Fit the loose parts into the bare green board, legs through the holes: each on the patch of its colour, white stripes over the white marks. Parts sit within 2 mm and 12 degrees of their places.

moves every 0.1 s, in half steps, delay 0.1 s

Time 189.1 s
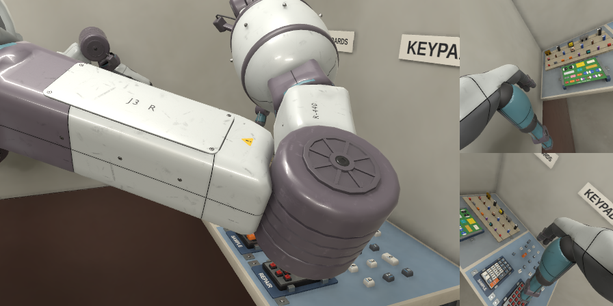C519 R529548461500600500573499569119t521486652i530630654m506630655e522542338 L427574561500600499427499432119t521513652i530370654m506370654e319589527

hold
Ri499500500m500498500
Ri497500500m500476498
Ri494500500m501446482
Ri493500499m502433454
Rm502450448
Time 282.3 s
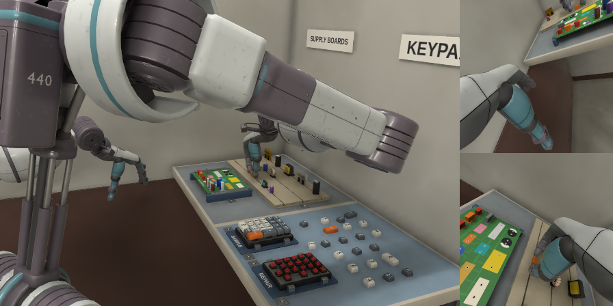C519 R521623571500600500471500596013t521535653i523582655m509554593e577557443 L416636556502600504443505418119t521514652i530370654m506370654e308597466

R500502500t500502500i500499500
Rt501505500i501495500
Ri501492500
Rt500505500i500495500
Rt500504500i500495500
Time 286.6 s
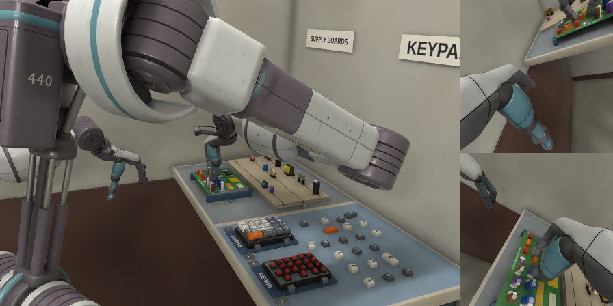C519 R488620553499600502473498596010t521538653i524579655m509556578e573565441 L416636556502600504443505418119t521514652i530370654m506370654e308597466

R505468509498508501500t500499500m499501508
R520454533498526504500i500501500m500497506
R542454567498552507500t500499500m500498506e482502534
R561468595499574511500m500499505e468514549
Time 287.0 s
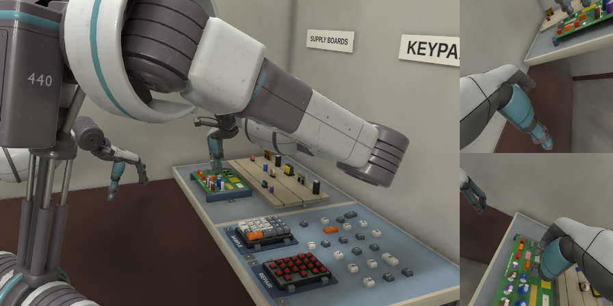C519 R490614557497600501485498599010t521537653i523580655m509554587e573564443 L416636556502600505443505418119t521514652i530370654m506370654e308597466

R570476611500586513500m500501504e456522559
R572490614503592513500e444528567
R572492614506594510500m500501502e434526573
R574500613508594509500e426524580
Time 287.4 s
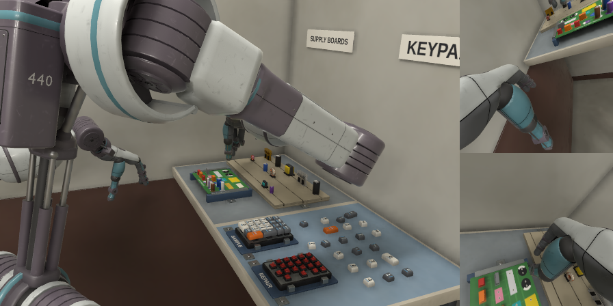C519 R504609579489599505542500591010t521536653i523580655m509554592e565567454 L416636556501600505443505418119t521514652i530370654m506370654e308597466

R573506612509592508500e417518585
R566516604511588506500e413512586
R557518593511578504500e415504582
R543526571508560501500e429502564
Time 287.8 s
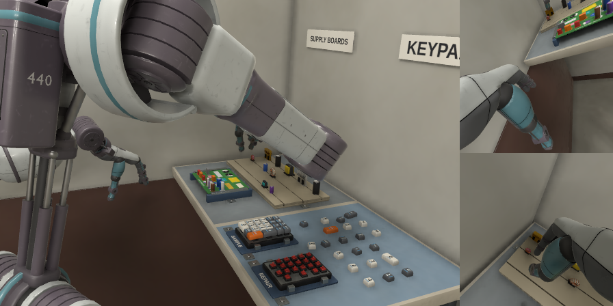C519 R518610601489598518587501550011t521536653i523580655m509555593e550571470 L416636556501600505443505418119t521514652i530370654m506370654e308597466

R528532545506538498500
R517524522505520496500
R507514508
R501504502502502499500
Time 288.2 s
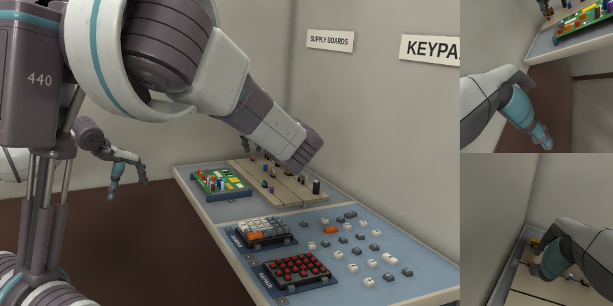C519 R523615609493597523596500528011t521536653i523580655m509555593e539571479 L416636556501600504443504418119t521514652i530370654m506370654e308597466

hold
R500502500
hold
hold
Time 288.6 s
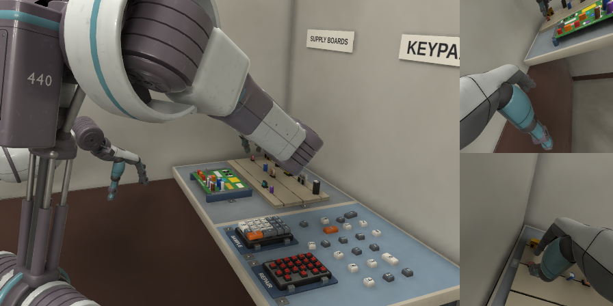C519 R523615610494597524596500528011t521536653i523580655m509555593e538572480 L416636556502600504443505418119t521514652i530370654m506370654e308597466

R500510500t500499500
R498518501t500502500i500496499m500499499
R498524501t500500501i500499500m500499500
R498520501t500501500i500499500
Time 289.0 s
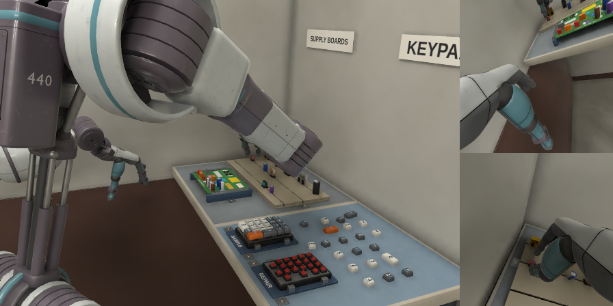C519 R523618610494597523596500528009t521537653i523579654m509554592e538572479 L416636556501600504443505418119t521514652i530370654m506370654e308597466

R500518500500502500500t500504499i500496499m500500499
R500514500t500501500i500500501m500501500
Rt500504499i500497499m500500499
Rt501506499i501495499m500500496
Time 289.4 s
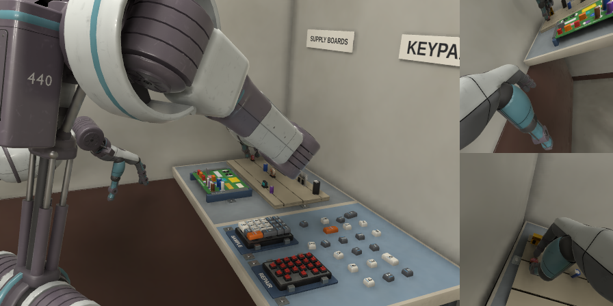C519 R523621610494597523596500527007t521539653i523577655m509554592e536574479 L416636556502600504443505418119t521514652i530370654m506370654e308597466

Rt500499500i500501500m500500501
hold
hold
R500502500t500501501i500498501
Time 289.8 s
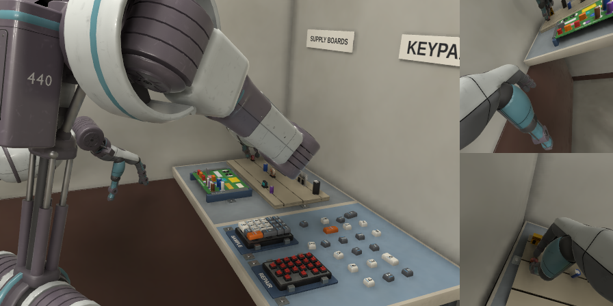C519 R523621610494597524596499527006t521539653i524577655m509554592e536574479 L416636556502600504443505418119t521514652i530370654m506370654e308597466

Ri500496500
Rt500504500i501495500
Rt500505500i501494500
Rt500505500i501495500
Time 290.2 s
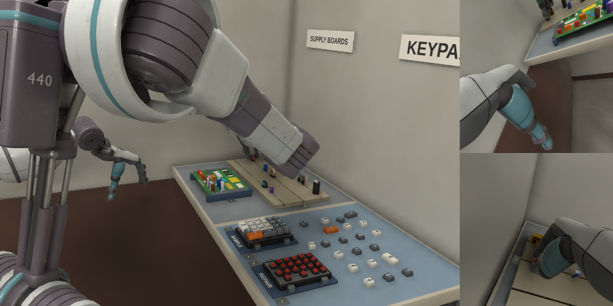C519 R523621610494597523596499527002t522541653i524574655m509554593e536574479 L416636556502600504443505418119t521514652i530370654m506370654e308597466

Ri501494500
Rt500502499i500497499
Rt501505498i501493497m500500498
Rt501509497i501491496m500499496
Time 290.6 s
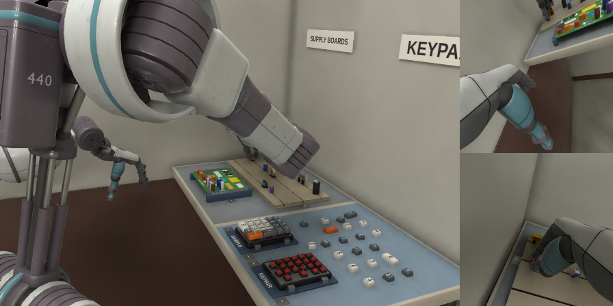C519 R523621610494597524596499527000t521543654i524571656m509554593e536574479 L416636556502600505443505418119t521514652i530370654m506370654e308597466

Re513486502
Rt501509497m500500496e528464508
Rm500500496e536448511
Rm500500496e535442512
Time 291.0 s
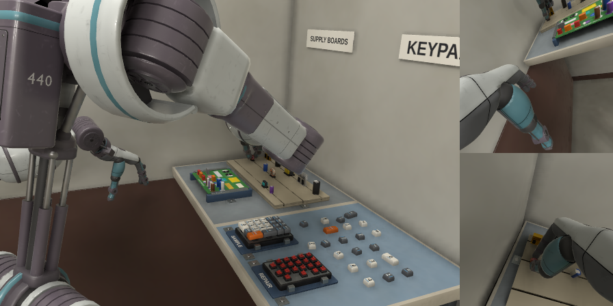C519 R523621610494597524596499527000t522544653i524570655m509554588e539571480 L416636556502600504443505418119t521514652i530370654m506370654e308597466

R500500500m500500496e532440515
Re529438515
Rm500500496e524438516
Re520436517
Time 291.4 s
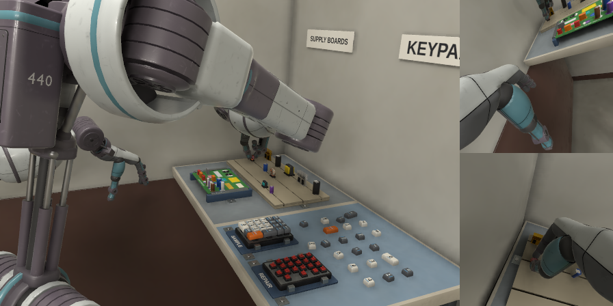C519 R523621610494597524596499527000t522544653i524570655m509554584e545559483 L416636556502600505443505418119t521514652i530370654m506370654e308597466

Ri502491497m500500496
Re507478505
Rm500501498
hold
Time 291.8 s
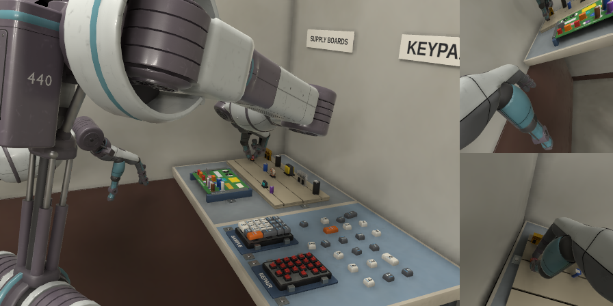C519 R523622610494597524596499527000t522544653i525570655m509554579e547551485 L416636556501600504443504418119t521514652i530370654m506370654e308597466

hold
R496478495
R490458485
R469446458
